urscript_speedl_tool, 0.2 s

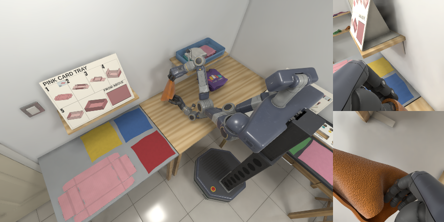R 55 1071 889, -97 -26 3, 4 -3 100, 34, tips 15 22 124, 21 71 125, 4 71 125, -13 71 122, -28 74 109. L 50 838 909, -36 89 29, 88 21 44, 0, tips 13 -38 125, 21 -50 126, 4 -50 126, -13 -47 122, -27 -49 110. Base. Camera 1225, 2 81 58, 100 -2 0

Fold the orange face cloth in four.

speedl(in_tool([0.000, 0.000, 0.000, 0.00, 0.00, 0.00]), a=5) # right
rq_move(164) # right
set_thumb([0.000, 0.000, 0.000]) # right
set_index([0.000, 0.000, 0.000]) # right
set_middle([0.000, 0.000, 0.000]) # right
set_ring([0.000, 0.000, 0.000]) # right
set_little([0.000, 0.000, 0.000]) # right
speedl(in_tool([-0.001, 0.000, -0.002, 0.00, 0.00, 0.00]), a=5) # left
rq_move(255) # left
set_thumb([0.000, 0.000, 0.000]) # left
set_index([0.000, 0.000, 0.000]) # left
set_middle([0.000, 0.000, 0.000]) # left
set_ring([0.000, 0.000, 0.000]) # left
set_little([0.000, 0.000, 0.000]) # left
set_base([0.000, 0.000, 0.00])
